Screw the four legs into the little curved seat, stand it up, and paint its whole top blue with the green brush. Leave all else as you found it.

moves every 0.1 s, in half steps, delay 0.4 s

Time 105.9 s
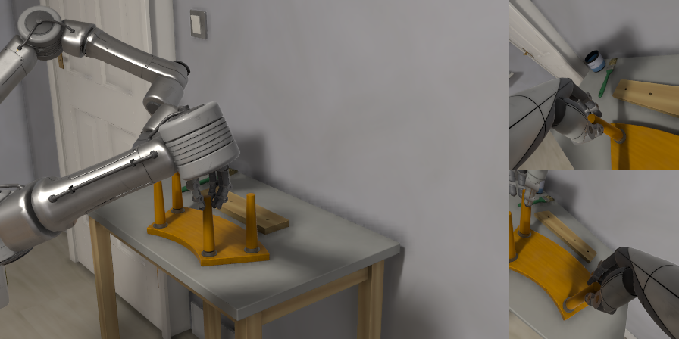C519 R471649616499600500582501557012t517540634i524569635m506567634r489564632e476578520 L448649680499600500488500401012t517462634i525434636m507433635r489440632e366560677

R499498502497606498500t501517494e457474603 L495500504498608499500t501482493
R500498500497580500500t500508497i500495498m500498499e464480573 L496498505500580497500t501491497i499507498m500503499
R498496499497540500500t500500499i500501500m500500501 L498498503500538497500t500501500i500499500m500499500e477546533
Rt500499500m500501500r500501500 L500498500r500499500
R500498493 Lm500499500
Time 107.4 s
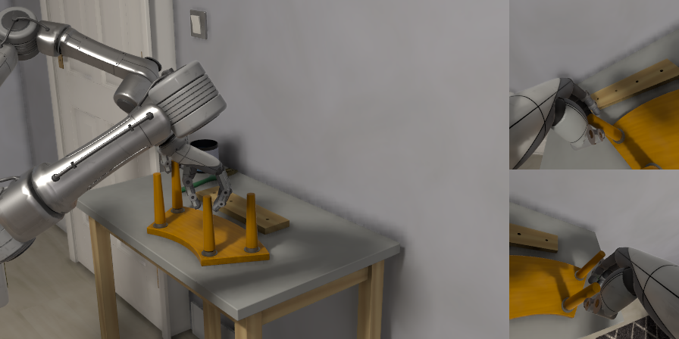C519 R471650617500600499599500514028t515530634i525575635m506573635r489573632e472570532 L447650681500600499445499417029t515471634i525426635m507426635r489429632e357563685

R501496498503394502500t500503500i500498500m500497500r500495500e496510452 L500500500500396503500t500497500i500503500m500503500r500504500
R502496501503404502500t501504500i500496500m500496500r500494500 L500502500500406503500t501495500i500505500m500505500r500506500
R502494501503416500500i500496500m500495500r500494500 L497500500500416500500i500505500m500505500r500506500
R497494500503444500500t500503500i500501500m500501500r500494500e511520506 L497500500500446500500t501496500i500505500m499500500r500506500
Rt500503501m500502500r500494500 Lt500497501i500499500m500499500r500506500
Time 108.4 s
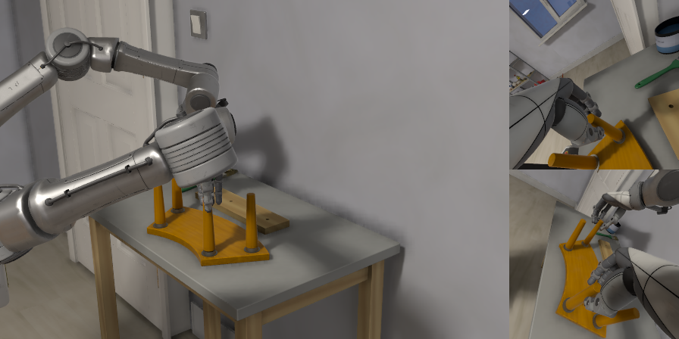C519 R472650616500600500487500599022t516533634i525572635m506570635r489564632e476581505 L449650681500600500582500443019t516466634i525432636m506430636r489436632e388574669

Rt500507497i500495499m500497499 Lt501487496
Rt501514495i499491498m500495499 Lt501488496
Rt502519493i499489497m500494498 Lt501488496
R496498499500518500500t501518493 L496498499500518500500t501488496e496490495
R496498499500552500500t502519493i499490497m500494498r500499500 L496498499500550500500t501488496
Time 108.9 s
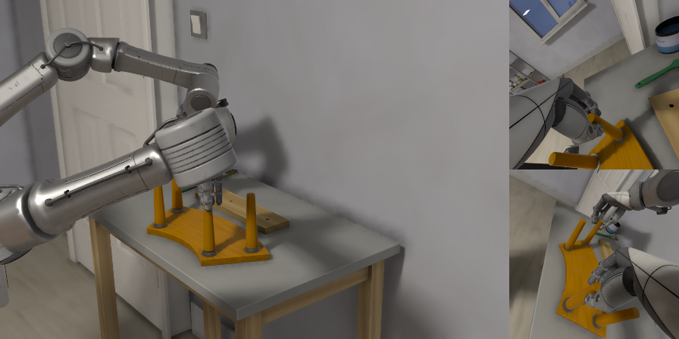C519 R472650616500600500487500599017t516538634i525572635m506571635r489564632e476581505 L449650681499600500582500443013t517461634i525432635m507431635r489437632e388574668

R493498500500578500500t501518493e501502506 L494496498498578499500t500488496
R492498501500594500500t501518493i498489497e511518521 L494498498498594499500t501487496i498510498m500504499
R493498502500604500500t501517494 L494498498498604499500t501485495i498511497m500505499
R492498504501610498500t501517494 L493498500500608500500t501483493i498512496
R492498504500612497500t501517494e496472598 L493498500498608499500t501482493m499505498e421478545
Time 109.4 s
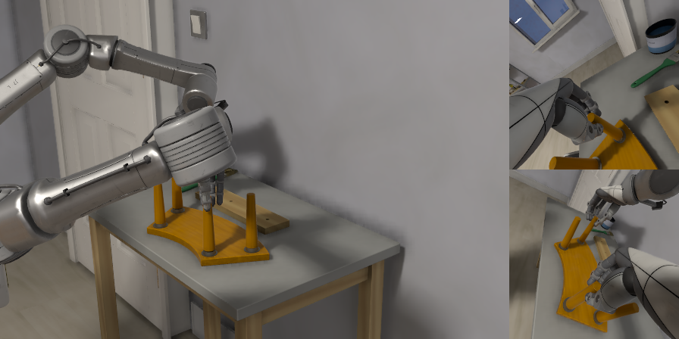C519 R472650616500600500503500600012t517541633i525569635m506569635r489566632e475580504 L448650680499600500573501431013t517461634i525432635m507431635r489437632e386571668

R494498505498610499500t501518493e486462615 L492498501498608499500t501482493
R496498505497610500500t501518493e478462621 L492498501498608499500t501482493m500505498
R496498505497610500500t501518493e470462623 L493498502498608499500t501482493
R498498503496610499500t501518493e459462620 L493498502498608499500t501482493
R498498503496608499500t501518493 L495498504497604498500t501482493
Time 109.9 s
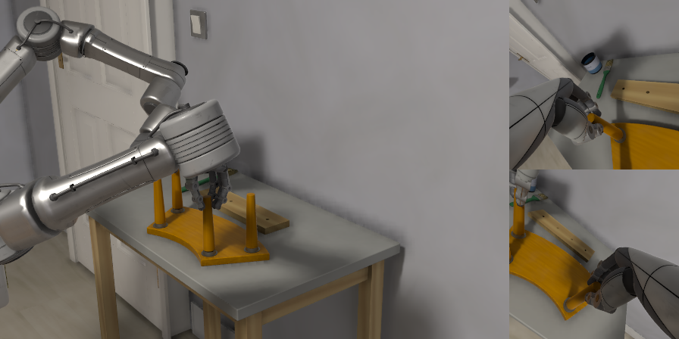C519 R471650616499600501586500552012t517541634i525569635m506569635r489565632e476577522 L447650680499600500482499402012t517461633i525432635m506432635r489437632e365561678

R499498502496600499500t501515494i499491497m500495498e459480597 L495498504497598498500t501485495i499510497m500504499
R498498499498568499500t500506498i499496499m500498499 L498498503498566496500t500494498i500504499m500502499
R497498498498530499500t500499500i500501500m500501500e483490532 L499498502498528496500t500501500i499500500m500500499
Rr500501500 Li499499500m500499500r500499500
Ri500501500m500501500r500502500 Lm500499500r500498500
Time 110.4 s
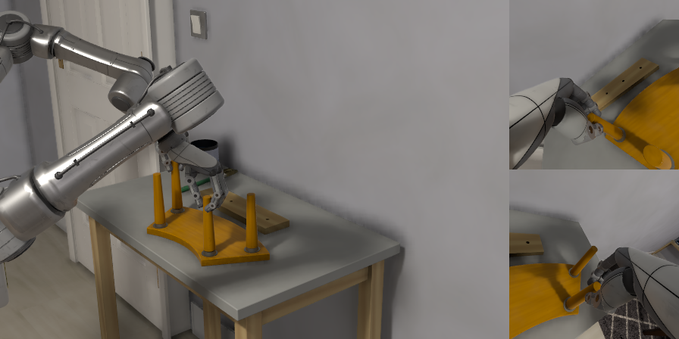C519 R471650617499600501595501468012t517541634i525569635m506569635r489565632e469570544 L446650680498600500414499450012t517460633i525432635m506432635r489437632e347568693

R501500496t500500499m500501500r500502500 L500498500t500500499i500499500m500499500r500498500
R504498495499498502500t500498500i500502500m500502500r500503500 L503498500500498500500t500502500i500498500m500498500r500497500
R502498494499468502500t499493500i500505500m500504500r500506500 L504498498499468502500t499507500i500495500m500495500r500494500
R501498496500428500500t498490500i500504500m500503500r500506500 L502498497499428502500t499509500m500496500r500492500
R500498493502400501500t499493500i500501500m500501500 L502496494502400501500i500499500m500499501
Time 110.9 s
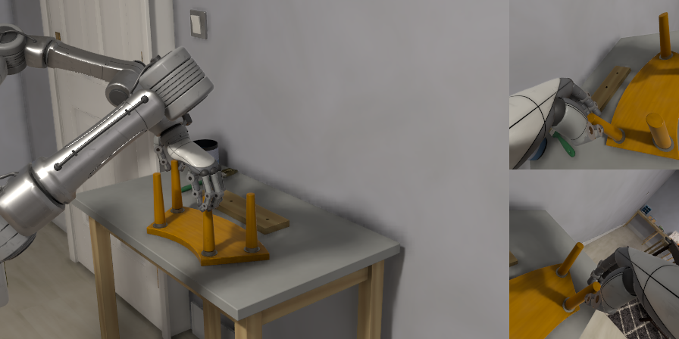C519 R471650618500600500581500442016t517538634i525571635m506570635r489566632e465567552 L446650681500600500403500477016t516462634i524431636m506430635r489436632e341575699

R499496492502392501500i500498500m500499500e535520401 L503496492503392500500t500503501r500498500e591442423
R499498494503390500500 L504498495502390501500t500500501m500501500e599458422
R498498496503390500500i500498500 L501498498503390502500
R500498497502390501500e526542387 L500498500503390502500
R500498497502390501500 L501498498503390502500
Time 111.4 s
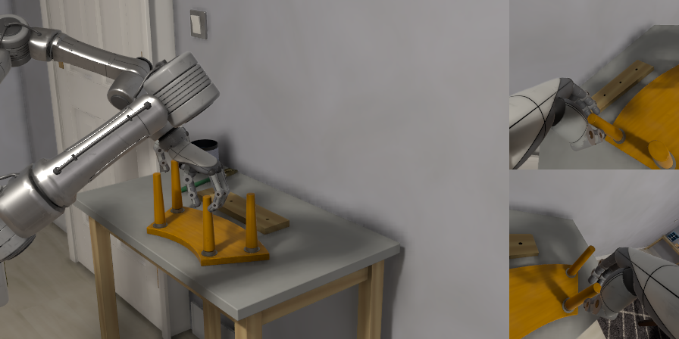C519 R471650617500600499598500479029t515529634i525575635m506574635r489573632e469569542 L447650681500600498420499440029t515471633i524426636m506426635r489427632e348567692

R500498497502388501500 L500500500502390501500
R500498497502390501500t500499500i500499500r500498500e500522430 L500500500500390503500t500499500i500501500r500502500e584540458
R501496498504396501500t500503500i500496500m500496500r500495500 L500500500499396502500t501495500i500505500m500504500r500505500
R502494501504406501500i500495500m500495500r500494500 L498500499500406500500t501495500i500505500m500505500r500506500
R502494501502422501500t501503500i500497500m500495500r500494499 L497500500502422501500t501495500i500506500m500505500r500506500
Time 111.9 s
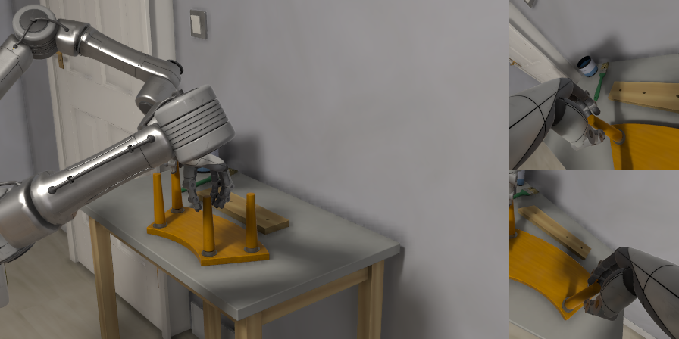C519 R471650617500600499573501569028t515528634i525573635m506573635r489573632e475576515 L448649681501600499503499400028t515471634i524427636m506427635r489427632e371562675

R498496503502452501500t500503501i499500500m500501500r500494499 L497500500500454503500t501496500i500501500m500501500r500506500
Rt500503501r500494500 L497500500499482502500t501496500m500499500r500505499
Rt501504500 Lt501496500m500499500
R497496498t501506500 Lt500499499i500502499m500501499
Rt501506500 Lt500494498i500506498m500504499
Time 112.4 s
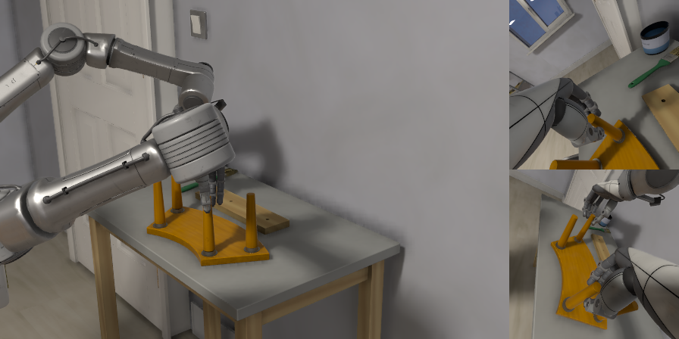C519 R472650616500600499491501600022t515531634i525570636m506568635r489566631e476580505 L448649681500600500581500441018t516465634i525433636m506431636r489434632e388573668

Rt500503500i500498500m500499500r500503500 Lt501492497i499508498r500499500
Rt500506497i500493498m500497499 Lt501490497
R497498500500522500500t501514495i499489497m500495498 L497498498501522498500t501488496i499508498m500504499
R496500499500554500500t502520492i499487496m500493498e496492502 L497498498501554498500t501487496
R493498500500580500500t502520492e505510504 L495498496500580500500t501487496i499509497r500501500
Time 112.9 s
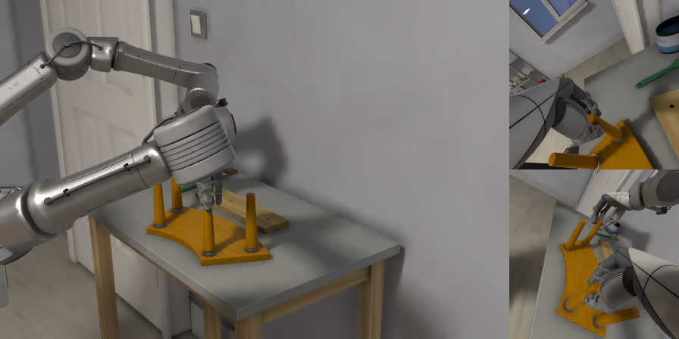C519 R472650616500600500487500599017t516538635i524571636m506571635r489561632e476580505 L448650681500600500582500443014t516462634i525433635m506431635r489438631e388574668

R492498501500596500500t502519493 L494498498500596500500t501485495i498510497m500505498e450456513
R493498502501604498500t501518493r500499500e512508547 L494498498500604500500t501483494i498511497
R492498504500608497500t501518493 L493498500498608499500t501481493i498512496m500506497
R494498505498610499500t501518493 L493498500498608499500t501481493
R495498506498610499500t501518493e487466613 L493498500498608499500t501482493m500506498
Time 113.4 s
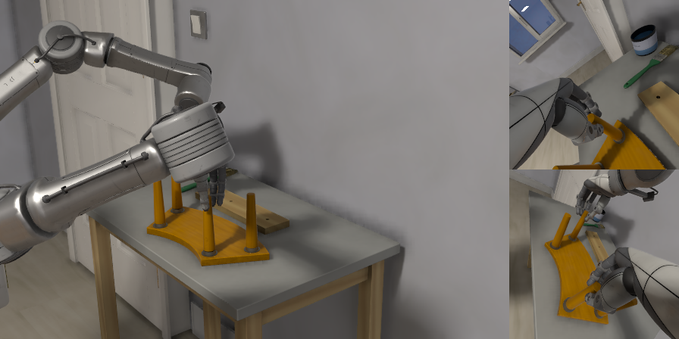C519 R472650616500600499519501598012t517540633i525568635m506569635r489564632e475580505 L448650681500600500560500420013t517462634i525433635m506432635r489437631e383569669

R496498505498610499500t501518493e477462620 L493498500500608497500t501482493
R496498505498610499500t502518493e465458622 L494498501498608499500t501482493
R498498503498610499500t502518493e458460619 L494498501498608499500t501482494
R498498503496608499500t502518493 L495498504498606499500t501482494
R499498502497598500500t501514495i498491497m500496498 L496498502500598497500t501486495i499509497m500505498
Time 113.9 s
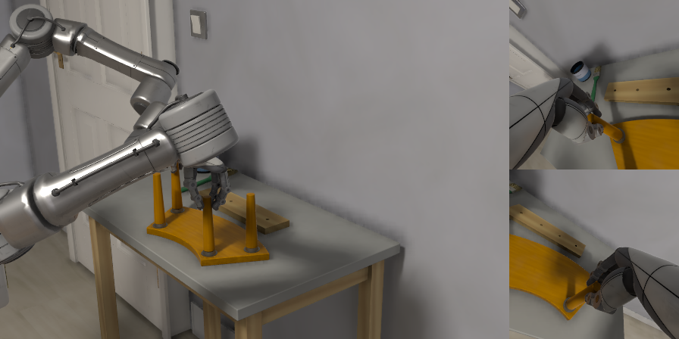C519 R471650617499600501591501542012t517540634i526568635m506568635r489563632e476577523 L447650680499600500471500404012t517461634i525434635m506432635r489438631e364561679

R499498502497564500500t500505498i499497499m500499499 L498498503500564497500t500495498i500503499m500502499
Rt500499500i500501500m500501500 Lt500500499i500499500m500499500e485522516
R499498494r500501500 L501498498t500501500r500499500
R502498491500494500500t500499500r500502500 L503498500498492499500i499499500m500499500r500498500
R502498494500460500500i500501500m500501500r500502500 L501500498500458500500m500499500r500498500
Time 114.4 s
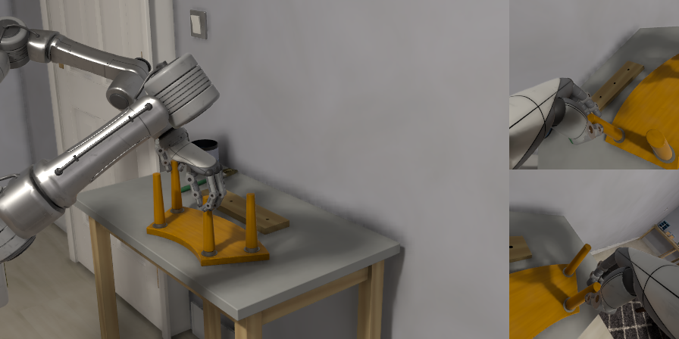C519 R471650618500600501588500452012t517540634i525568635m506569635r489563632e467569548 L446650680499600500406499466012t517461634i525434635m506432635r489438631e344572696

R501498496500422500500t500498500i500503500m500503500r500504500e523506440 L500498497500422500500t500502500i500497500m500497500r500496500
R500500493500398500500t499493500i500505500m500505500r500507500 L503496492500400500500t499507500i500495500m500495500r500493500
R499500492500392500500t499492500i500503500r500508500 L504496495502392501500t499507500m500497500r500492500
R499500494500390500500i499500500m500501500r500505500e535532391 L504498498502390501500i500498500m500499500r500494500e600466425
R500498497502388501500m500498500 L503498500502390501500m500501500
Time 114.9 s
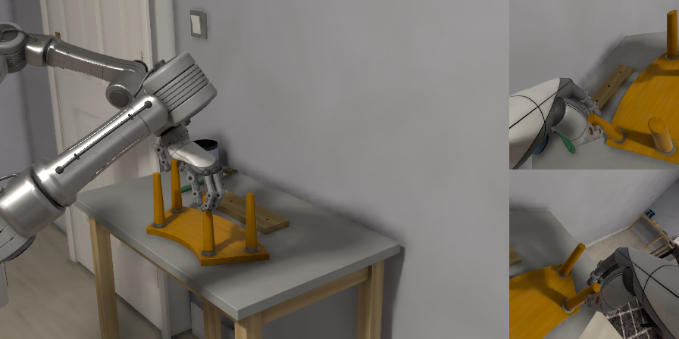C519 R471650618500600500591500458017t516537634i526570635m506570635r489565632e468569545 L446650681500600500409500459018t516464634i525431636m506430635r489436631e346569693

R498498496502388501500m500498500 L500498497502390501500i500501500
R499498494502390501500e514538395 L500498497502390501500
R501498496502390501500 L501498498502390501500
R501496498502390501500i500499500m500499500r500498500 L500500500502392501500t500499500i500502500m500501500
R500496500503398502500t501504500i500495500m500496500r500494500 L500500500500398503500t501496500i500505500m500505500r500504500e571546469
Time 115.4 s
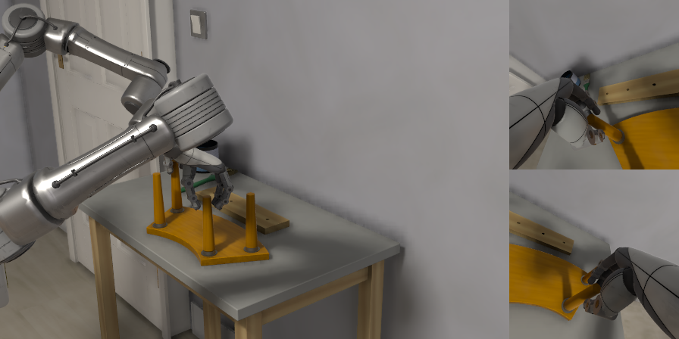C519 R471650617500600499591500540028t515529634i525573635m506574635r489573632e475575525 L447650681501600499469499405029t515471634i525427636m506427635r489427631e363561680

R502496501503406502500m500496500 L499500502499406502500i500506500
R499496502502426501500i500499500m500495500r500494500 L497498500500428500500t501496500i500506500m500505500r500504500
R496496502502460501500t500503500m500495500r500494500 L497500500500462500500t500497501i500501500m500500499r500504500
Rm500495500r500494500 Lt500497500r500504500
Rt500503501i500501500m500501500 Lt501496500m500499500r500504500
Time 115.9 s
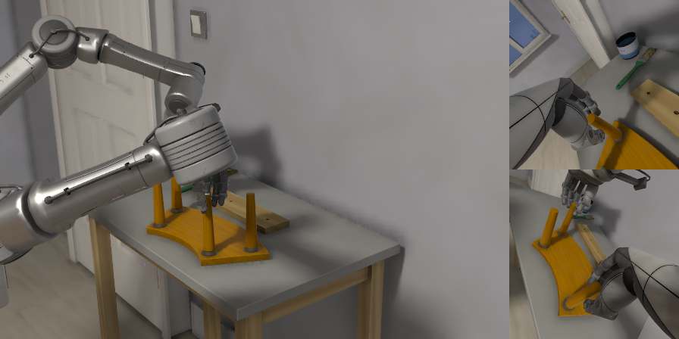C519 R472650616500600498520502598025t515530634i525571636m506571635r489571632e476580505 L448650681501600500559500419025t515470634i525430636m506429635r489428631e383568669

R497498498500500500500t500503501 L497498498500500500500t501495500r500504500
Rt501504500 Lr500504500
R497498500t500502499i500498499m500498499r500502500 Lt500498499i500505499m500501500r500501500
Rt501508498i500494499m500496499 Lt501492497i499509498m500503499
R497498500500516500500t501509497i500494499 L496498499500516500500t501485494i498512496m500505498
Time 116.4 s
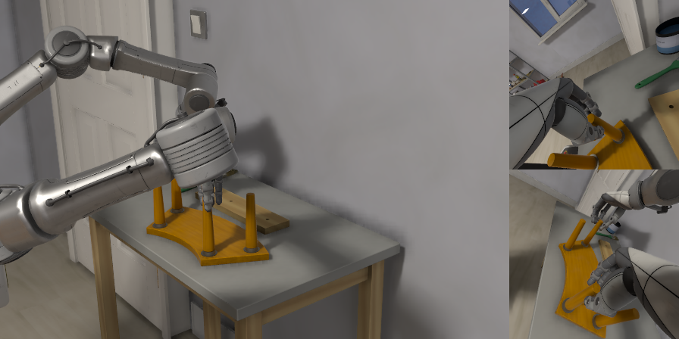C519 R472650616500600500487500599018t516535634i525570636m506567636r489561632e476581505 L448650681501600500582500443017t516464634i525432636m507430635r489435631e387573668

R496498499500548500500t501511497i499494499m500496499 L496498499500548500500t501483494i498512496m500505498
R494498498500576500500t501513495i499494498m500496498 L495498496500574500500t501482494i498513496m500506498r500501500
R493498500501592498500t501514495i499492497m500495498 L494498498500592500500t502481493
R493498502501602498500t501515495i499490497 L494498498500602500500t501481493i498513495e441460521
R492498504501608498500t501517494i498489497m500494498 L493498500500608500500t501481493
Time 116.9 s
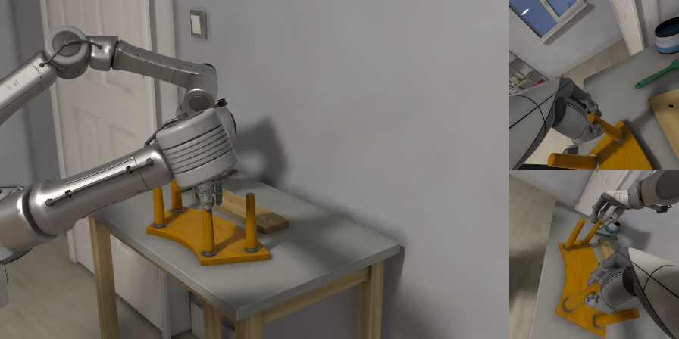C519 R472650616500600499491501600014t516538634i525568635m506567635r489563632e476581505 L448650681500600500580500440013t517461634i525433636m507431635r489437631e387572668

R492498504498610499500t501518493 L493498500500608500500t501481493
R494498505498610499500t501518493 L494498501500608500500t501481493
R496498505498610499500t501518493e478462619 L493498502498608499500t501481493i498513496e411502561
R496498505498610499500t501518493 L493498502500608497500t501481493
R498498503497610498500t501518493 L493498502500608497500t501481493
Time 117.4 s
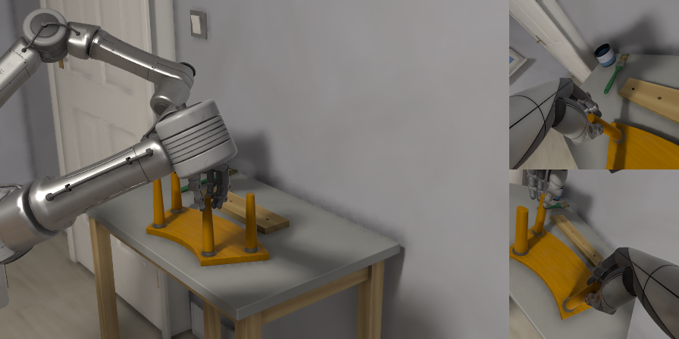C519 R471650616499600500572500569012t517539634i525568635m506566635r489563632e476577516 L447650680500600500504500400012t517461634i525434635m507431635r489438631e370562675

R498498503496608499500t501518493e465480609 L496498502500608500500t501481493
R498498503497602500500t501515495i499491497m500495498 L496500502500602500500t501484494i498511496m500505498
R497496500498570499500t500507498i499496499m500498499 L498498503498570499500t500493498i499505499m500502500
R498498499498532499500t500499500i500501500m500501500 L498498503497532498500t500501500i500499500m500499500
Rr500501500 L500498500r500499500
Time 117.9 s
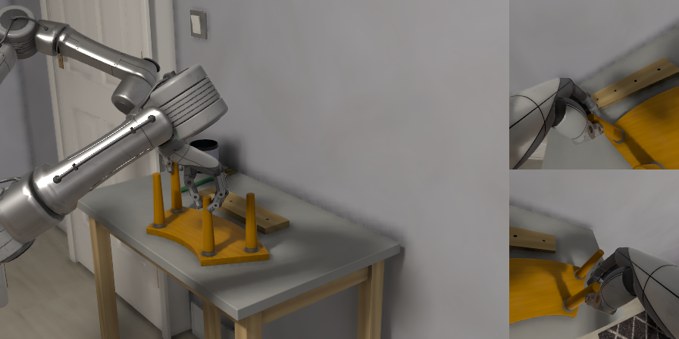C519 R471650617499600501599501489012t517539634i525568635m506566635r489563632e471571538 L447650680500600500427500431012t517461634i525434636m507431635r489438631e352564688

R501498496499498502500i500501500m500501500r500502500 L503498500498498499500m500499500r500498500
R502498497499466502500t500500499i500501500m500501500r500502500 L503500500499466502500t500501500i500499500m500499500r500498500
R501498496500428500500t500499500i500502500m500503500r500503500 L501500498499428502500t500501500i500498500m500497500r500497500e553442450
R500498493502402501500t499493500i500505500m500505500r500506500 L502498494502402501500t499507500i500494500m500494500r500493500
R499498492502392501500t499492500i500503500m500505500r500508500e534520403 L502494494503394500500t499509500i499494499m500496500r500491500
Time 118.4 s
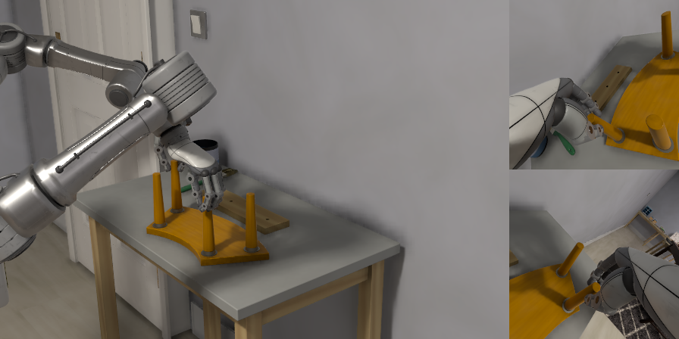C519 R471650618501600500582500442015t516537634i525570635m506567635r489563632e466569551 L446650681500600500403500476015t516463634i525432636m507430635r489438631e341574698

R499500494502390501500t499494500i500501500m500503500 L502496497504392501500t499506500i500497500m500499500
R497500498503390500500i500499500 L501498498503390502500i500501500m500501500
R500498497503390500500e522542389 L501498498502390501500m500502500e600498431
R500498497502390501500i500499500m500499500 L501498498502390501500
R500496497502390501500 L501498498502392501500
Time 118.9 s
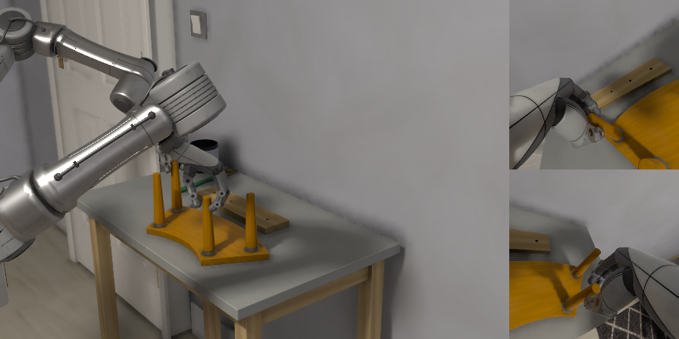C519 R471650617500600499600500500026t515531634i525574635m506572635r489571632e472571536 L447650681500600498434499425028t515469634i525427636m507425635r489430631e353563687

R500498497502392501500r500498500e500520430 L500500500500392503500t500499500i500502500
R501496498502398501500t500503501i500496500m500496500r500495500 L499500502500398503500t501496500i500505500m500504500r500503500
R502496501502406501500t501504501i500495500m500495500r500494500 L497500500500406503500t501495500i500506500m500505500r500504500
R500494503503420502500t501505500i500499500m500495500r500494500 L497500500502422501500t501496500i500506500m500505500r500504500
R499496502503452502500t501506500m500499500r500494500 L498500499500454500500t501496500i500500499m500505500r500504500
